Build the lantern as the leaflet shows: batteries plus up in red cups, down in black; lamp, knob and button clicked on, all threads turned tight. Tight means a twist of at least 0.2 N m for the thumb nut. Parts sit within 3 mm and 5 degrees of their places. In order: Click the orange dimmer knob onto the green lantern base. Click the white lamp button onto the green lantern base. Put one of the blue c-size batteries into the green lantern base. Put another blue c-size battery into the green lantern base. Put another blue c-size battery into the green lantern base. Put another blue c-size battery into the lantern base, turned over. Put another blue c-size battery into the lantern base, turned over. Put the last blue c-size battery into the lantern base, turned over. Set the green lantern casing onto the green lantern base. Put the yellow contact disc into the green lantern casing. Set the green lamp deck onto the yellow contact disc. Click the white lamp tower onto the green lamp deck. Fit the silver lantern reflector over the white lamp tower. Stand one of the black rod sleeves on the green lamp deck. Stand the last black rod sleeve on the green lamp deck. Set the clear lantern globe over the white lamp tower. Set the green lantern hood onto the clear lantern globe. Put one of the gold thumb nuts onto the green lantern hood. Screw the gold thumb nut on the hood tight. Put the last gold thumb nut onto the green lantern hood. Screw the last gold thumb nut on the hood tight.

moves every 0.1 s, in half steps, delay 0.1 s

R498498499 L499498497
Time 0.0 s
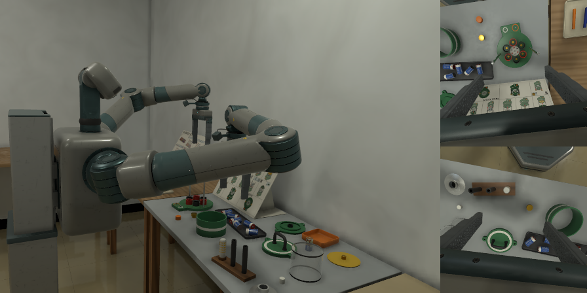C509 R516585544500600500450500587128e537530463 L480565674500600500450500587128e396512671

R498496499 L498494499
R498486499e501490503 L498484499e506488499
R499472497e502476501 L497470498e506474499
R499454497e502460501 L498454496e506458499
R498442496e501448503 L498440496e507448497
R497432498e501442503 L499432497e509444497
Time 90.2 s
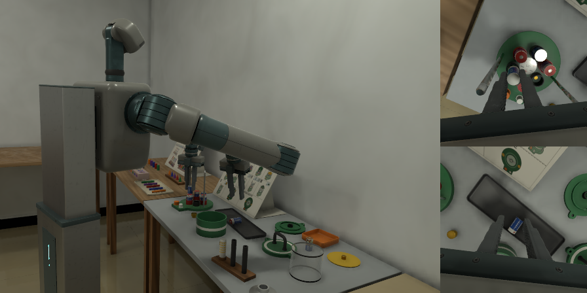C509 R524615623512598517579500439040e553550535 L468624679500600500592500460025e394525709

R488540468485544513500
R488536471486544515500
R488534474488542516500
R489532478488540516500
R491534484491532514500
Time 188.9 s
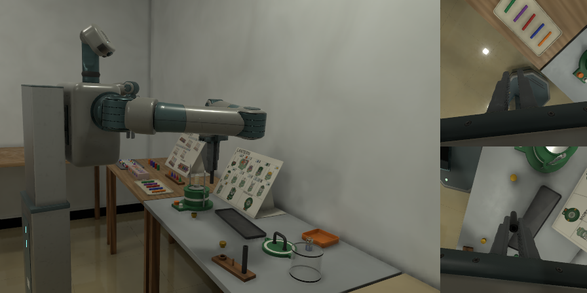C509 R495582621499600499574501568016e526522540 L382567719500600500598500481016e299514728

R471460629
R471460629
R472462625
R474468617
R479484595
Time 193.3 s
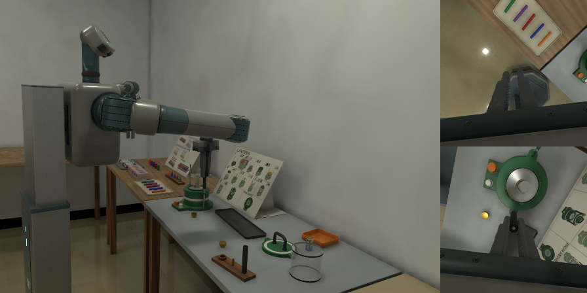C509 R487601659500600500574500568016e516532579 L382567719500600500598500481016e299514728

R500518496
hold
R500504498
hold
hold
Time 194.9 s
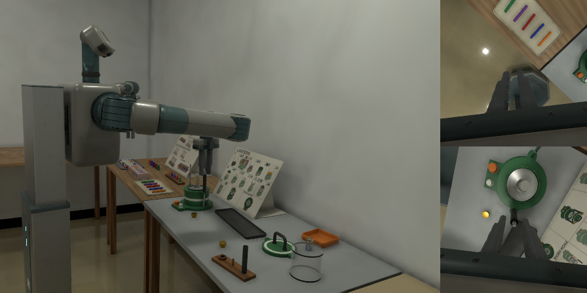C509 R487597658500600501574500567033e517530578 L382567719500600500598500481016e299514728

R523456411
R528480385
R531500371
R531508365e529500371
R533512366
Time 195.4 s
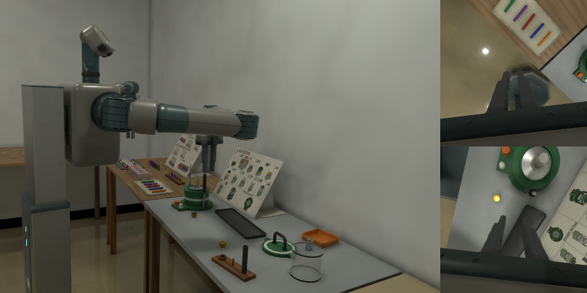C509 R492590639500600501574499568033e522526562 L382567719500600500598500481016e299514728

R533512366
R533514364
R533514364
R533512364
R533512366
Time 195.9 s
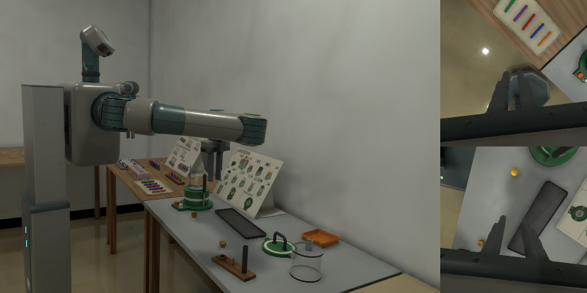C509 R499593612500600501574499568033e526527533 L382567719500600500598500481016e299513727

R531512365
R531512365e467494356
R531512365e459490356
R533512364e451484361
R533514364
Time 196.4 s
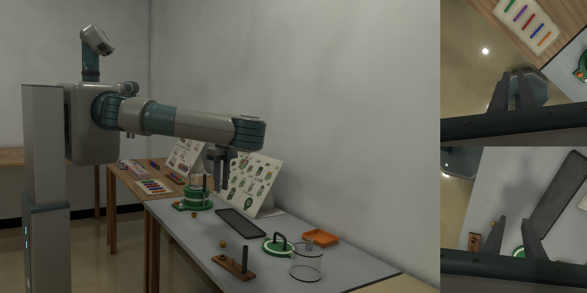C509 R506596584500600501574500568033e521527503 L382567719500600500598500481016e299513727

R533512366
R533510366
R531512365
R533512366
R533512366
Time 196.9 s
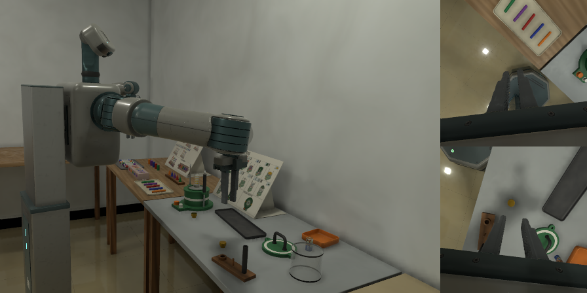C509 R513599557500600501574500568033e507524475 L382567719500600500598500481016e299514728

R533510368
R531512367
R531512367
R533512366
R531512371
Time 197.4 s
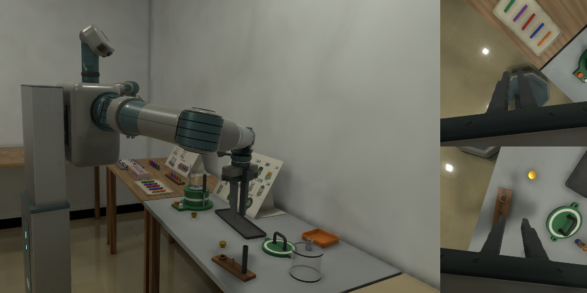C509 R520602530499600501574500568033e488520454 L382567719500600500598500481016e299514728

R528514381
R521522405
R513532439
R506534468
hold
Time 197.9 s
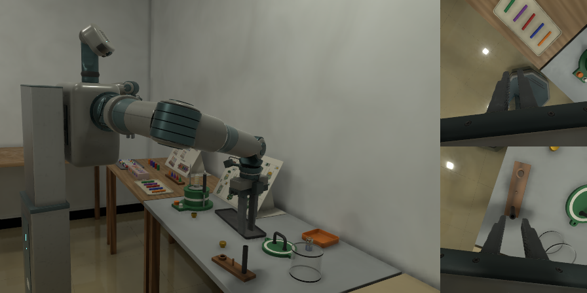C509 R525606509499600501574500568033e476516445 L382566719500600500598500481016e299514728

hold
hold
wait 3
R498500500
R498500502
hold
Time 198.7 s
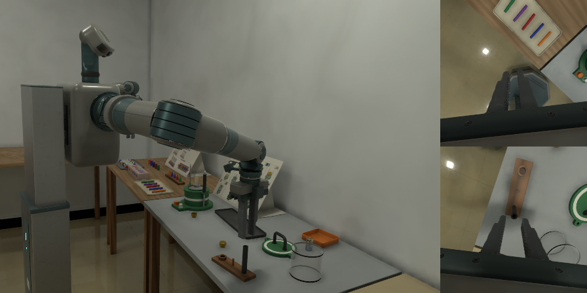C509 R526608509500600500574500568033e476516445 L382567719500600500598500481016e299514728

hold
hold
R498516500
R498536500
R498550500
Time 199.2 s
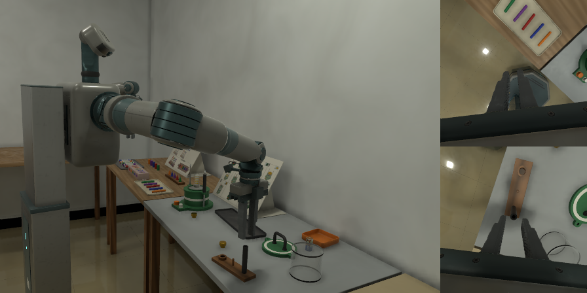C509 R526610509500600500574500568033e476516445 L382566719500600500598500481016e299514728

R498550500
R498548500
R498546498
R498542500
R498538500
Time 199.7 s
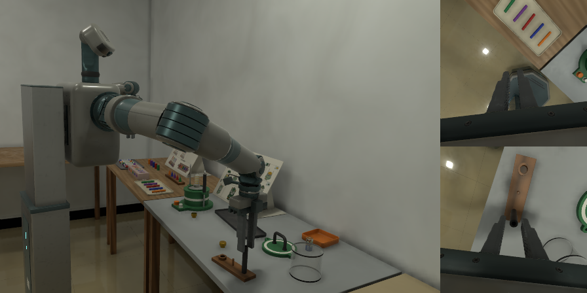C509 R526620509500600500574500567033e479518447 L382566719500600500598500481016e299514728

R498526500
hold
hold
hold
hold
R498498500500500498467
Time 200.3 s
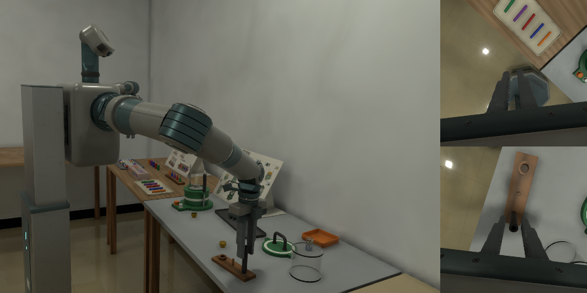C509 R526625509500600500574500568033e481519448 L382566719500600500598500481016e299514728

hold
hold
hold
R498486498
R498464498
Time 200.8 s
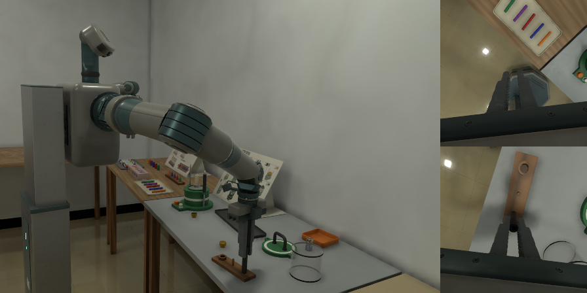C509 R526625509500600500574499568016e481519448 L382566719500600500598500481016e299514728

R498442502
R496426508
R489426527
R481434555
R472446585
